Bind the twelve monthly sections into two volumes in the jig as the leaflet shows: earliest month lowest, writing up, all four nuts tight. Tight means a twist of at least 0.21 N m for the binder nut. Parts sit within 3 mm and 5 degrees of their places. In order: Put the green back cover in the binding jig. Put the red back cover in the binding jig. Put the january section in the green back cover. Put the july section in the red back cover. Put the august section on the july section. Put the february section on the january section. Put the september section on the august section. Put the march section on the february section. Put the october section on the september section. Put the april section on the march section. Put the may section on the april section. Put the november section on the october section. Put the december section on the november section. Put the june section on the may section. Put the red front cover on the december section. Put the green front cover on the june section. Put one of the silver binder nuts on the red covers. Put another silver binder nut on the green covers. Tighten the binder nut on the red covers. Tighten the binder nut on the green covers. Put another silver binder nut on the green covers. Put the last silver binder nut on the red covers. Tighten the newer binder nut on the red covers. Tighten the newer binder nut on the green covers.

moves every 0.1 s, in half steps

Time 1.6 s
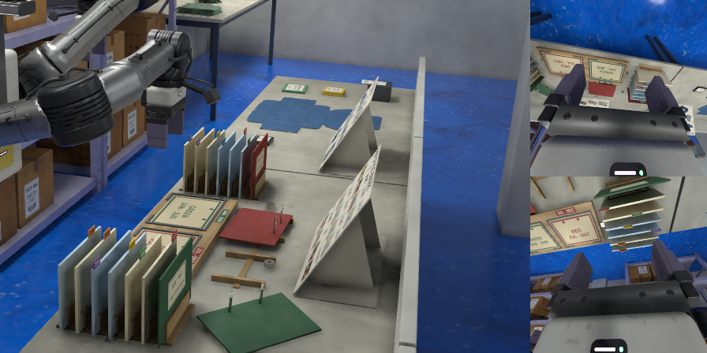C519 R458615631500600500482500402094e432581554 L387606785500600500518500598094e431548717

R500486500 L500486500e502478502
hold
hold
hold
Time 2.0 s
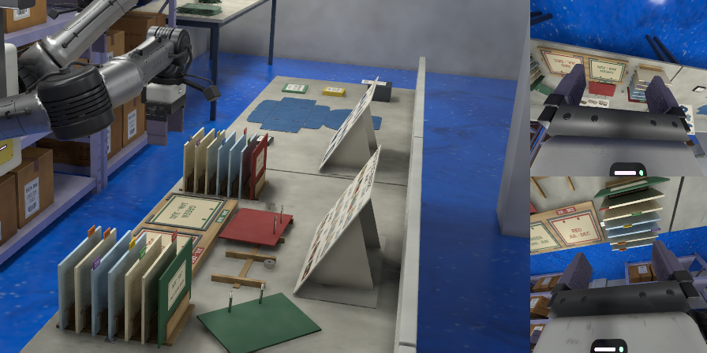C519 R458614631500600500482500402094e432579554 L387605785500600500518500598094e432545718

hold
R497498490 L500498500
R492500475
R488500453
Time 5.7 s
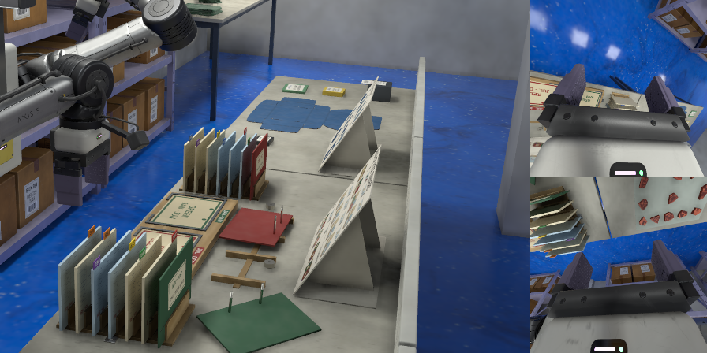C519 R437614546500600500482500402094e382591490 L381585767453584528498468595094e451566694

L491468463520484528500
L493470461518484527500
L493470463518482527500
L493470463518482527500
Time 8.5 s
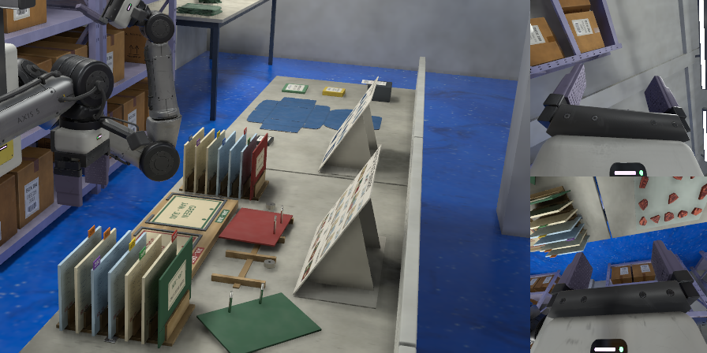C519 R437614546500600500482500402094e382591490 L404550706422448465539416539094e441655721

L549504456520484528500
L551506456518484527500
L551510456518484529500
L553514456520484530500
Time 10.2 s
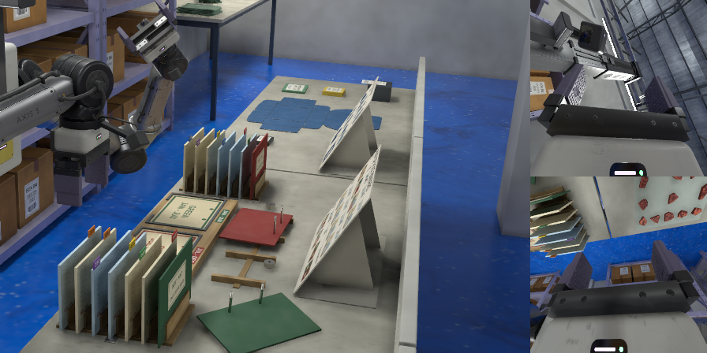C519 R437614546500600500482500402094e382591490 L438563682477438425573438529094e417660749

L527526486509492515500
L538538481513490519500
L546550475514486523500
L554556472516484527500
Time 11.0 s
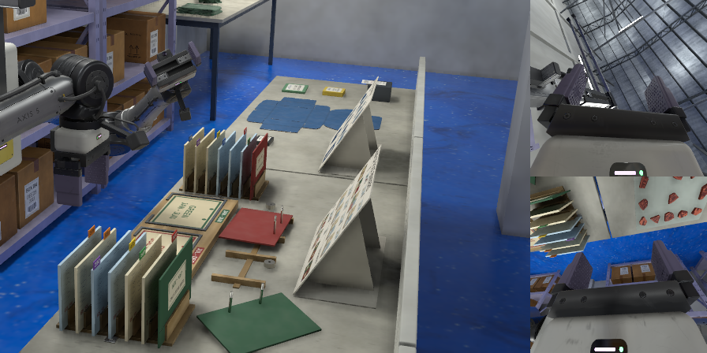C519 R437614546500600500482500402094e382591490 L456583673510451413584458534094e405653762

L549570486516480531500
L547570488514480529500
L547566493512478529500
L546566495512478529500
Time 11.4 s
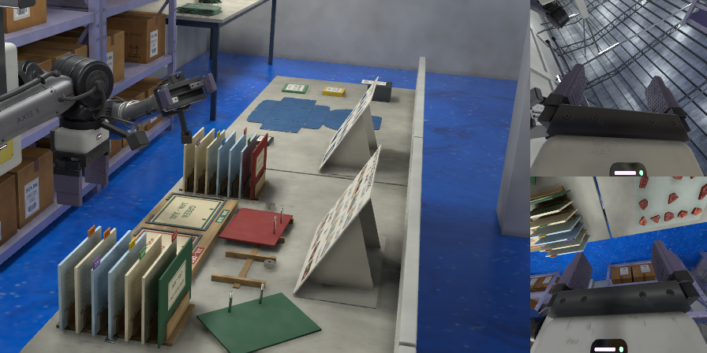C519 R437614546500600500482500402094e382591490 L467598670533465412586474543094e401645768

L544562501510478529500
L542558505510476529500
L537554509510476529500
L535552513508476529500
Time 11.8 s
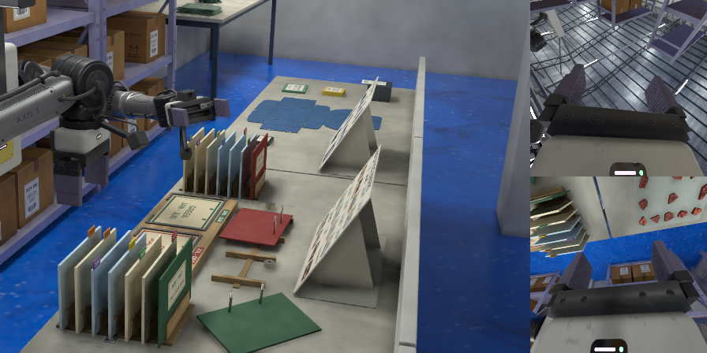C519 R437614546500600500482500402094e382591490 L477612671556482419581490558094e402633773

L535550515508476529500
L531548516510476529500
L529548520512476529500
L524550522512476529500
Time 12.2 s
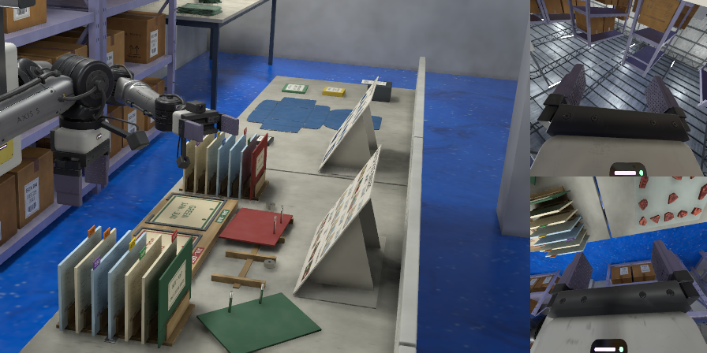C519 R437614546500600500482500402094e382591490 L484623675571500430570503571094e404622775

L518550521514478531500
L514548521514480531500
L510546521516482531500
L508546521516484531500
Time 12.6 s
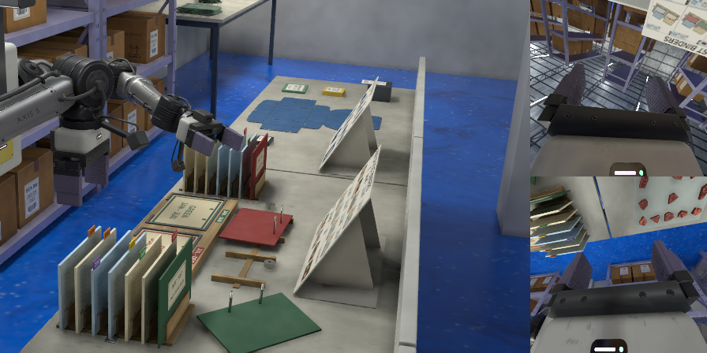C519 R437614546500600500482500402094e382591490 L487633680578524443557510582094e406618774

L503544518516486531500
L499544518516488531500
L495542518518488533500
L493542517518490533500
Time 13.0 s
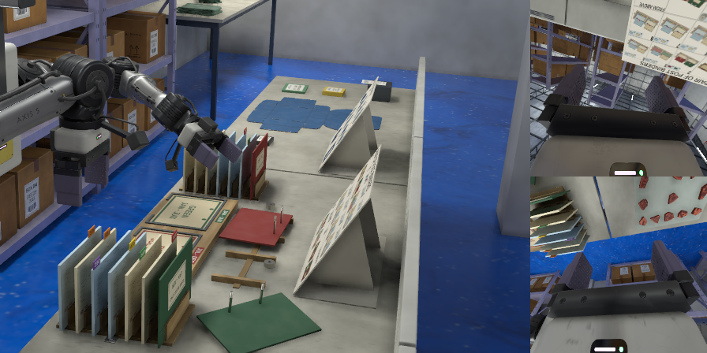C519 R437614546500600500482500402094e382591490 L487643684575548454546512588094e408617774

L489540517516492533500
L485538517516494533500
L483536519518494533500
L483534519518494533500e517492491
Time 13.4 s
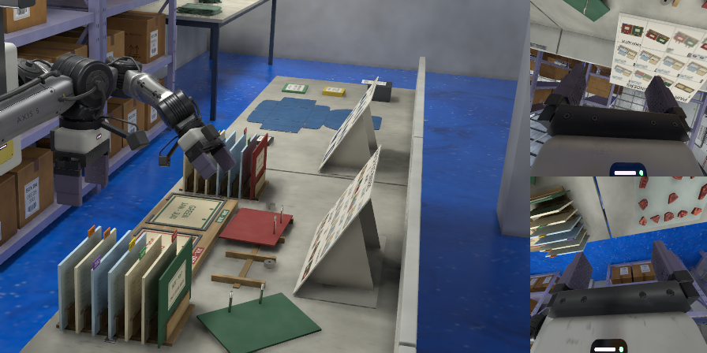C519 R437614546500600500482500402094e382591490 L484651688562570465538512592094e410617772

L483532517518494533500
L483528517515494535500
L483526517515494535500
L485524517517494535500
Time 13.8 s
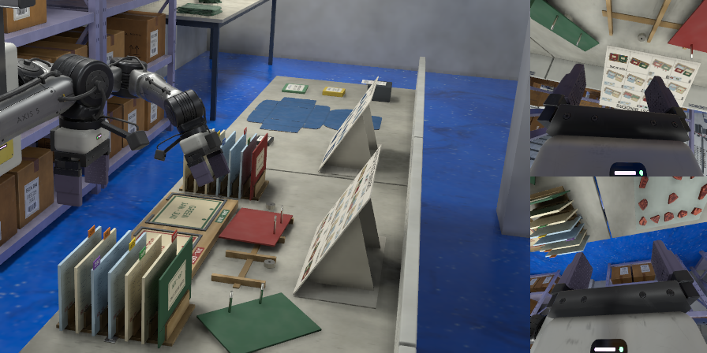C519 R437614546500600500482500402094e382591490 L481657691546585475532511594094e414616770

L487520517518494533500
L489516517516492533500
L491514515516492533500
L495512514518490533500
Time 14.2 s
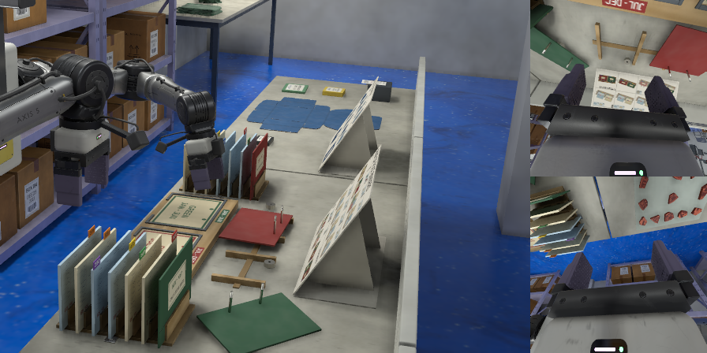C519 R437614546500600500482500402094e382591490 L477661695520597489524506597094e420617766

L497506510516490529500
L499504508512492525500
L499502508509494517500
L500502506507496511500
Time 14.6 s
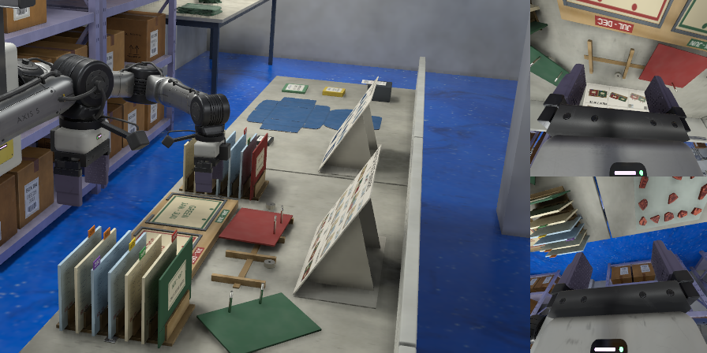C519 R437614546500600500482500402094e382591490 L477662697502600498517501598094e426618762

hold
hold
hold
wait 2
L505504488500502500500
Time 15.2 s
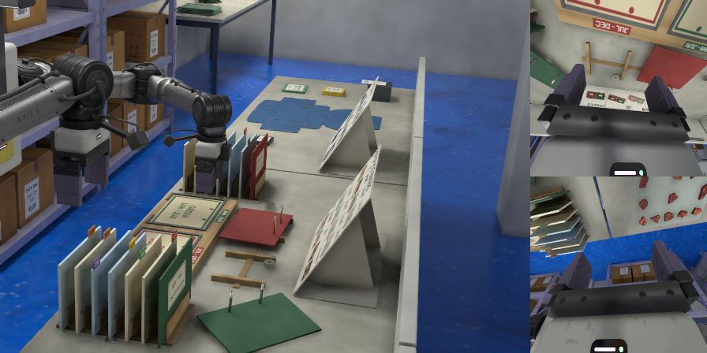C519 R437614546500600500482500402094e382591490 L477662697500600500517500599094e426618762

L510508477500506500500
L515516457500512500500
L523524438500518500500e546510453
L530530420500522500500
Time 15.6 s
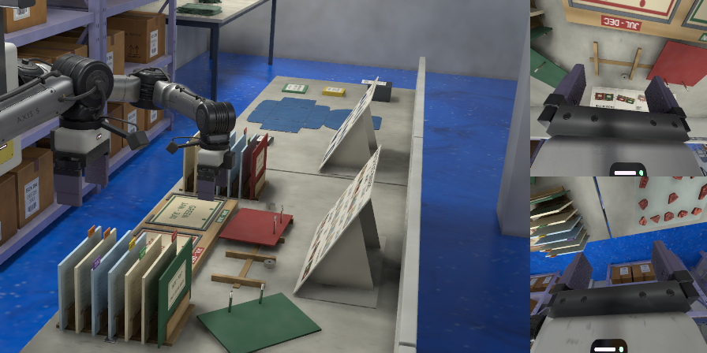C519 R437614546500600500482500402094e382591490 L480666689500600500525500597094e433620755

L535532410500526500500
L533536406500528500500
L533536406500526500500
L535536408500526500500
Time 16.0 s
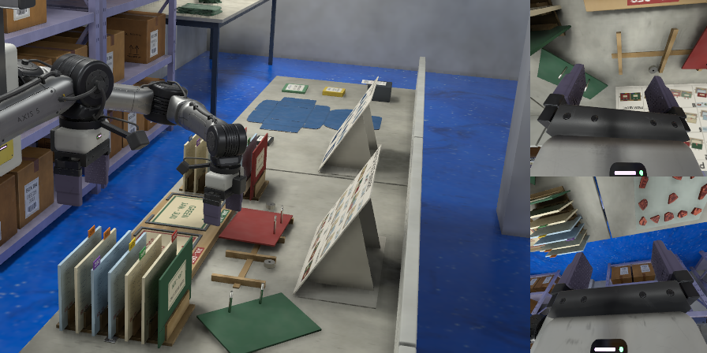C519 R437614546500600500482500402094e382591490 L488673669500600500543500590094e445625738

L535534408500526500500
L535534406498528498500
L535536406498528498500
L535536406500526500500e528510400
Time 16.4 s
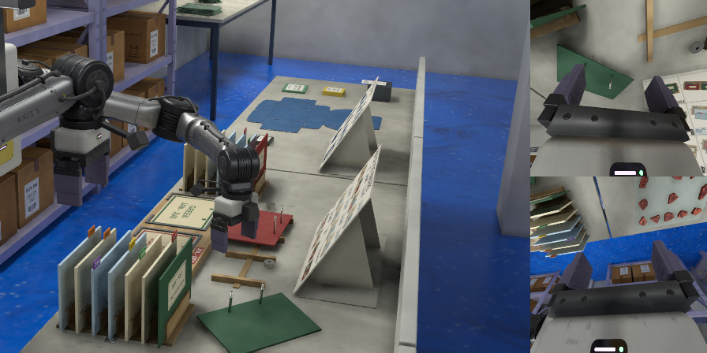C519 R437614546500600500482500402094e382591490 L496681649500600500561500580094e453630719

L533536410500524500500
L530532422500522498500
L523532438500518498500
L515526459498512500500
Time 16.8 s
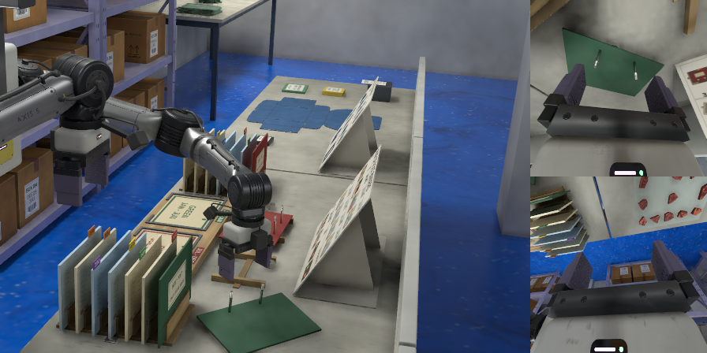C519 R437614546500600500482500402094e382591490 L502688632500600501573500569094e457632699

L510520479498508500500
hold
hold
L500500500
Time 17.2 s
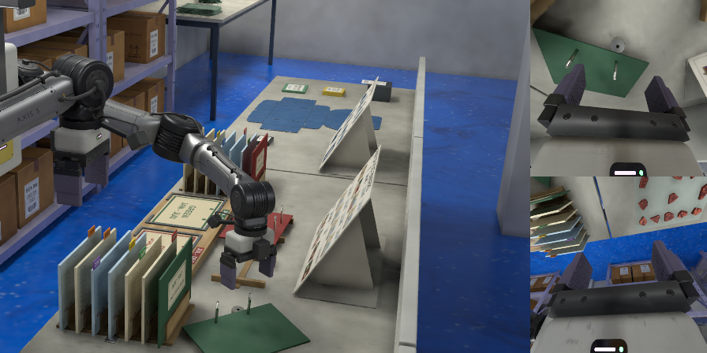C519 R437614546500600500482500402094e382591490 L503690630500600500575500566094e457633696

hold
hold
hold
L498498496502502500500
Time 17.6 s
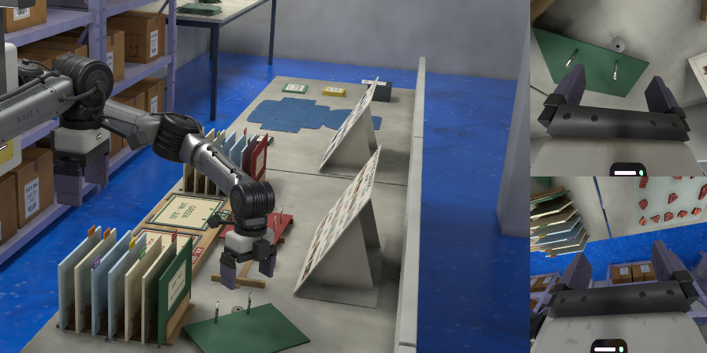C519 R437614546500600500482500402094e382591490 L503691630500600500575500566094e457634696

L495496490504504500500
L488494475504506502500
L482492467506510504500
L481490462508512507500
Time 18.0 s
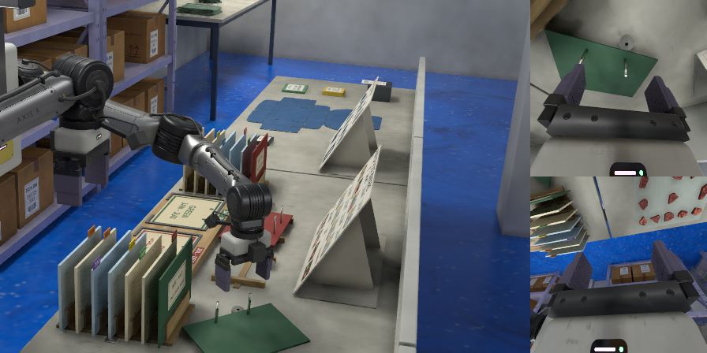C519 R437614546500600500482500402094e382591490 L501689625498600503578500562094e457633691

L483488465506512504500
L488490473504508502500
L491494483504506502500
hold
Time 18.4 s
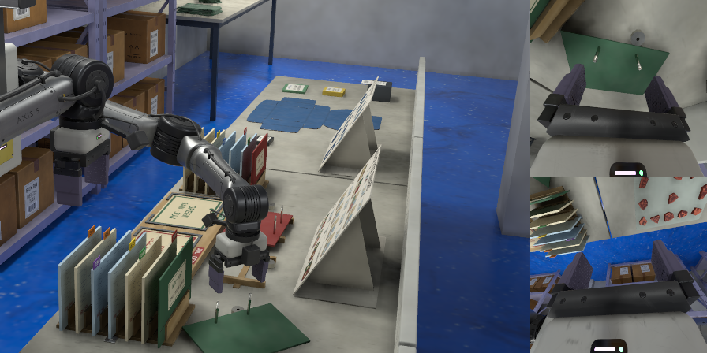C519 R437614546500600500482500402094e382591490 L498687619496600507582500557094e457632685

hold
hold
hold
hold
L500506500
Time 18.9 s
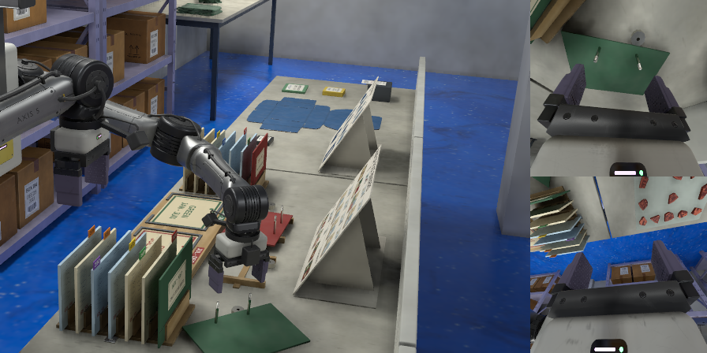C519 R437614546500600500482500402094e382591490 L498687619495600507582500557094e457632684

L500514500
L498524502
L498532504
L498540506e496514500
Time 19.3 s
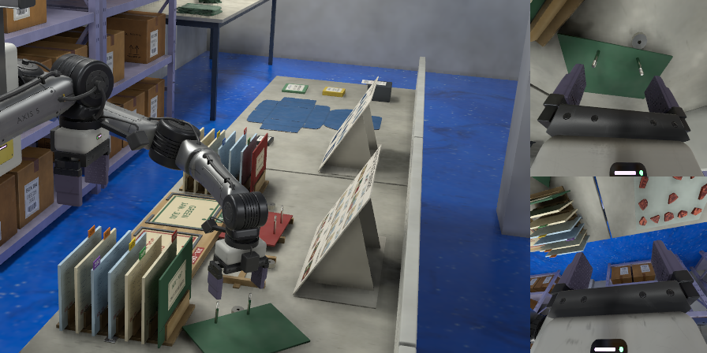C519 R437614546500600500482500402094e382591490 L498692619495600507582500557094e457634684

L498546504e494516500
L498546504
L496544504
L498538504
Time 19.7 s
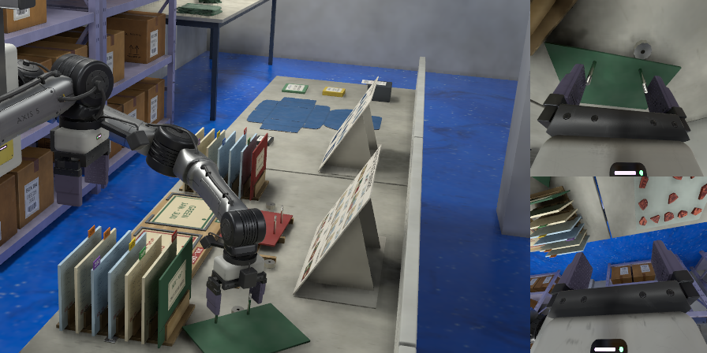C519 R437614546500600500482500402094e382591490 L498702620495600507582500557094e455638683

L498534502
L500522500
L500514500
L500508502
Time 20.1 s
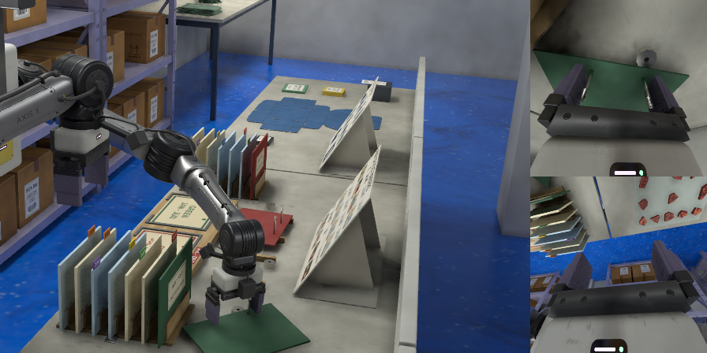C519 R437614546500600500482500402094e382591490 L497707620495600507582500557094e454641682

hold
hold
L500498500500500500482
hold
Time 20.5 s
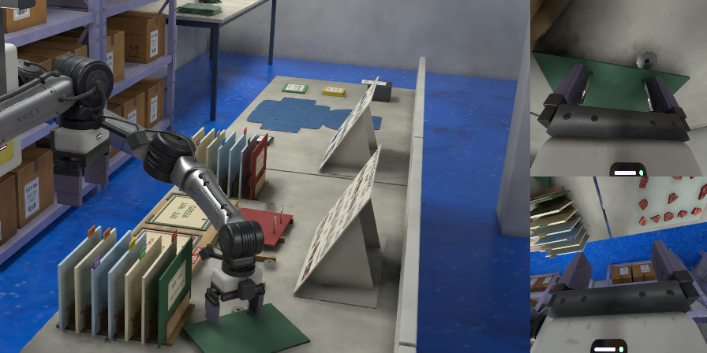C519 R437614546500600500482500402094e382591490 L497707621495600507582500557094e454641682

hold
hold
hold
hold
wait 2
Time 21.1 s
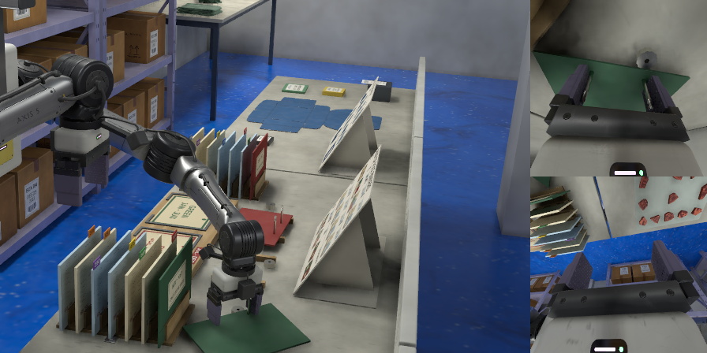C519 R437614546500600500482500402094e382591490 L497707621495600507582500557086e454641682

L502494500
L506488502
L510474503
L514464505498502500500
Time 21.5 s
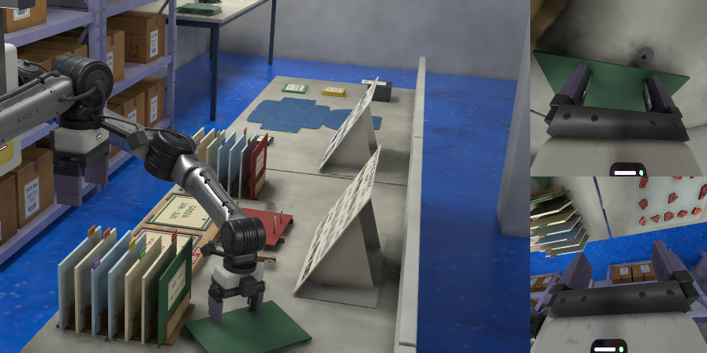C519 R437614546500600500482500402094e382591490 L498705621495600508582500557086e455640683

R500500500 L517452513498506500500
L520446528498512500500
L525442544498522500500
L530442558500530500500e512460551
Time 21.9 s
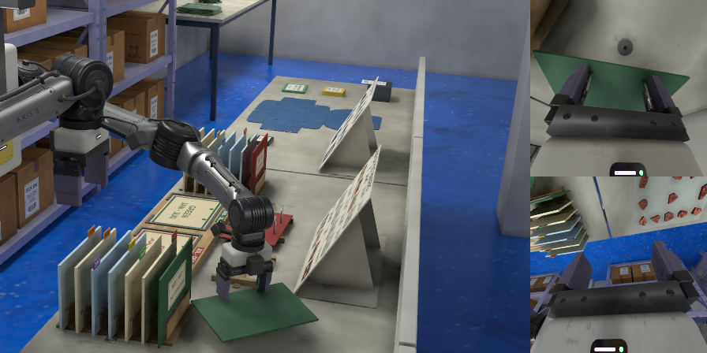C519 R436614546500600500482500402094e382591490 L502694627496600507588500548086e457634689

L531440567500534498500e510458559
L531440571498536498500e507462561
L529440572498538500500e503464560
L529442572498538500500e502464556
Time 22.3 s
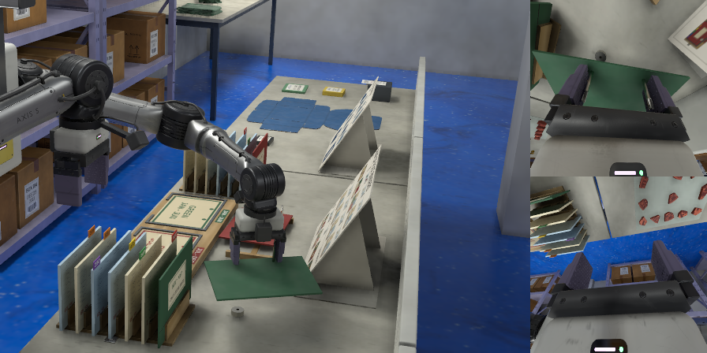C519 R437614546500600500482500402094e382591490 L508683640498600507596500527086e458626702

L531440571498538500500
L531442571498538500500
L529444572498538500500
L523448572498538500500
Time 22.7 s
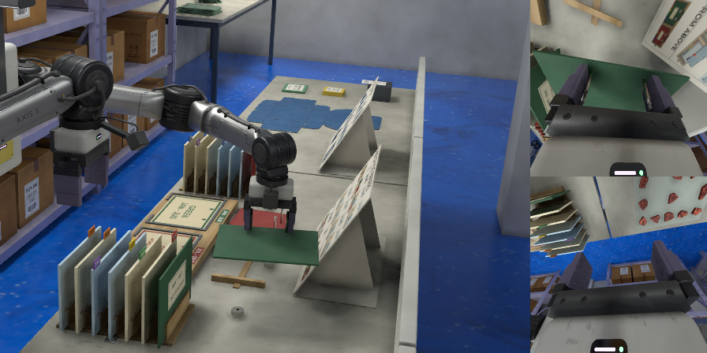C519 R437614546500600500482500402094e382591489 L514669657500600506600500494086e457619713

L509464571498538500500
L491486568500538500500
L467510568500538500500
L449528566498538502500e466506582
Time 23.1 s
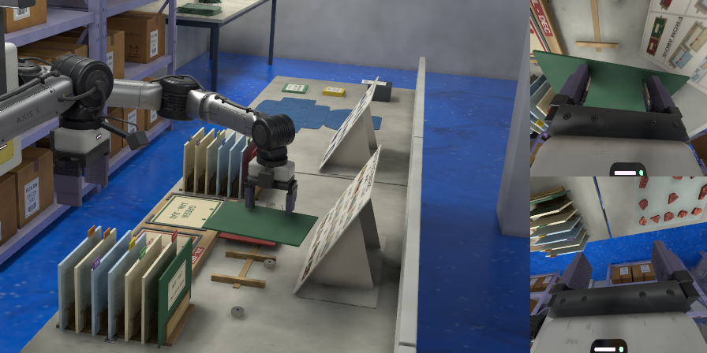C519 R437614546500600500482500402094e382591489 L512665672502600505594500466086e453617727

L439540566498538502500e457510585
L437544565498538502500e454512581
L435544565498540502500
L435544565498538502500
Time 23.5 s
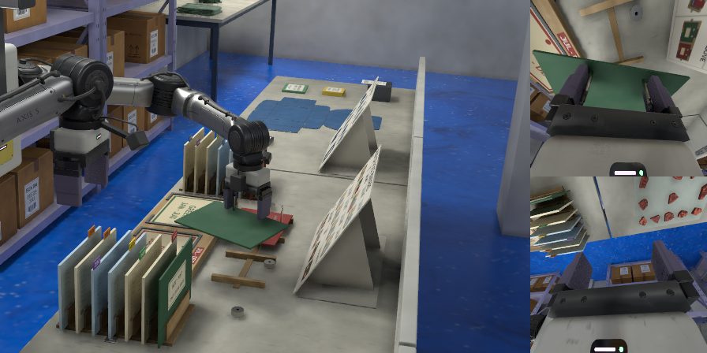C519 R437614546500600500482500402094e382591490 L499674686503600503580500440086e442619744

L435544565498538502500
L435544563498538502500
L437542559500538502500
L442538554500538502500
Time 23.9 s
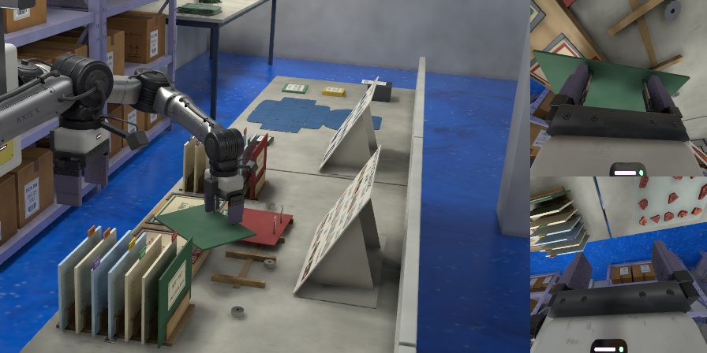C519 R436614546500600500482500402094e382591490 L485684699503600502560500420086e430621758

L451532544498538504500
L461524537498538502500
L468518530500538502500
L470516524500538502500
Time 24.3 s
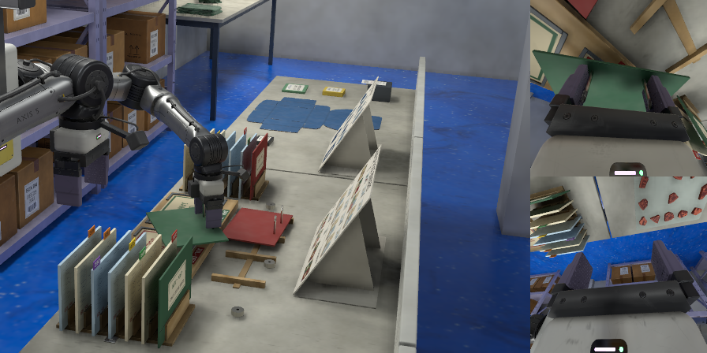C519 R436614546500600500482500402094e382591490 L475690708502600501534500406086e421621765

L472516520500538504500
L472514520500538502500
L472514520500538502500e481490515
L472514522500536502500
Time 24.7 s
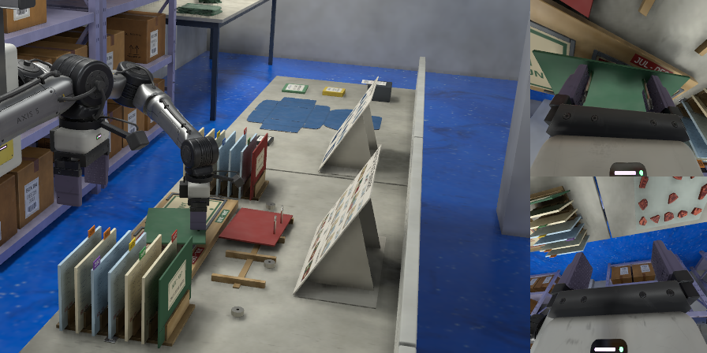C519 R436614546500600500482500402094e382591490 L469693712501600500505500400086e416620769

L477514518500532502500
L481514515500528502500
L487512509500518502500
L492508505500510502500
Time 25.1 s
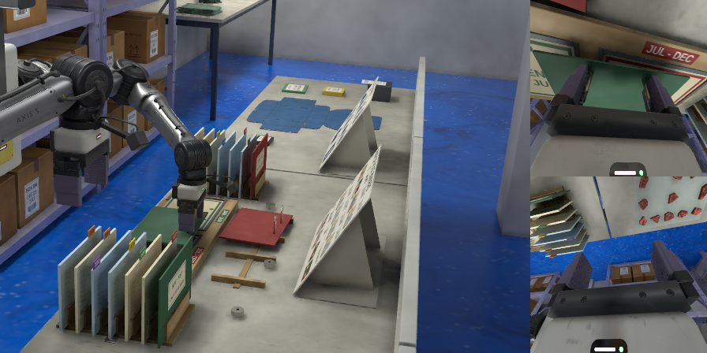C519 R436614546500600500482500402094e382591490 L465696715500600500485500401086e413620771

L496504504
L500502502500502500500
hold
L500498500
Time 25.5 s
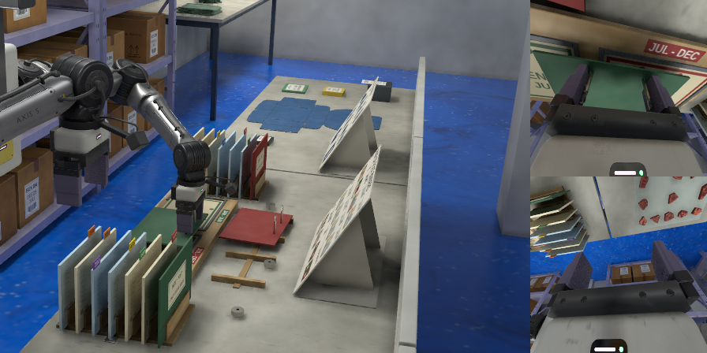C519 R437614546500600500482500402094e382591490 L464697715500600500483500402086e413620771

B500501500
B500508500
B500521500
B500536499
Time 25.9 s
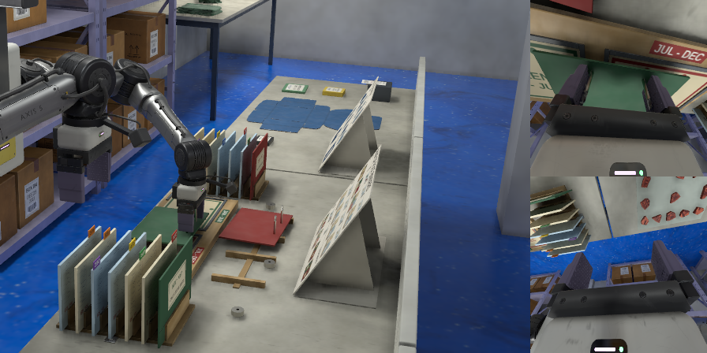C519 R437614548500600500482500402094e383591493 L465698718500600500483500401086e413620774

B500548499
B500556499
B500560499
B499559499
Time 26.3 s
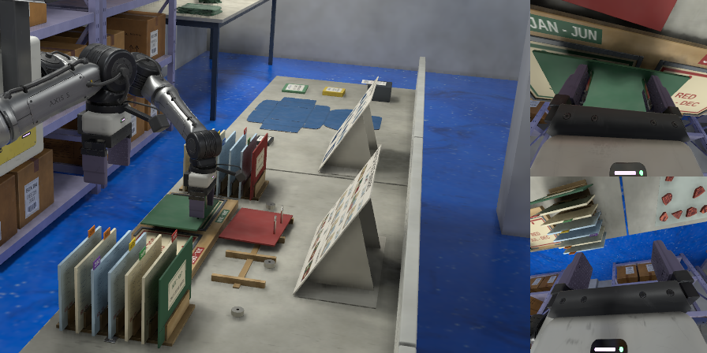C519 R442614575500600500481500402094e386591515 L470697744500600500482500402086e418620797

B499553499
B500544499
B500531499
B500516500
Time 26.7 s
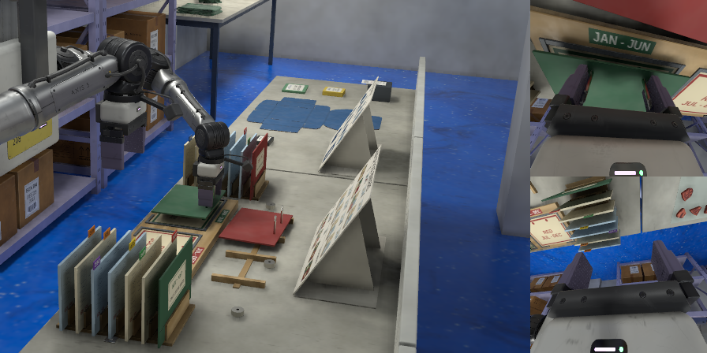C519 R445614592500600500481500402094e389591535 L474697762500600500482500402086e422620816

hold
hold
hold
hold
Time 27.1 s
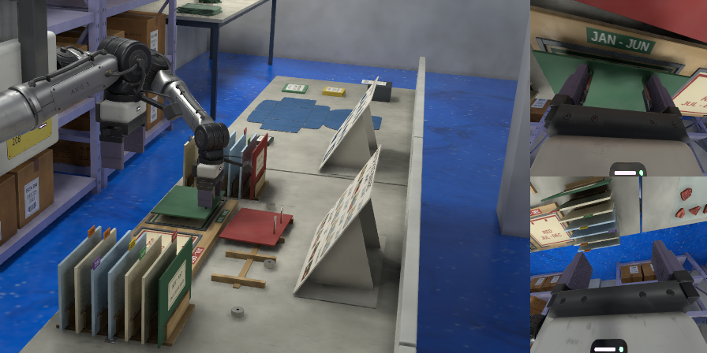C519 R445614591500600500481500402094e390591535 L473697760500600500482500402086e422620816

hold
hold
hold
L498506500500500504500
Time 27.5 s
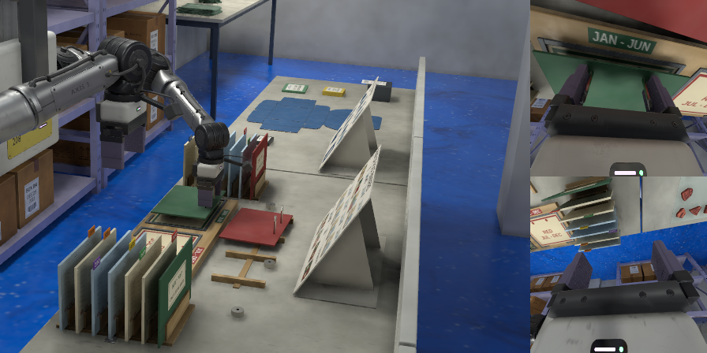C519 R445614591500600500481500402094e390591535 L473697761500600500482500402086e422620817

L496514500498500506500
L494520498498500506500
L496522498498500506500
L498520498
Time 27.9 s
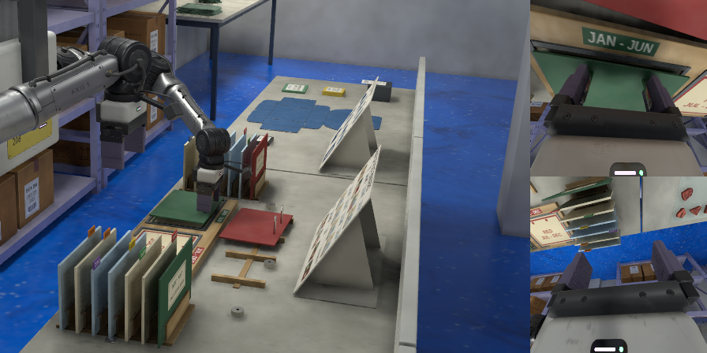C519 R445614591500600500481500402094e390591535 L472702760496600498482497402086e423621816

L500516502
L504510504
L506506504
L504506502498500500500
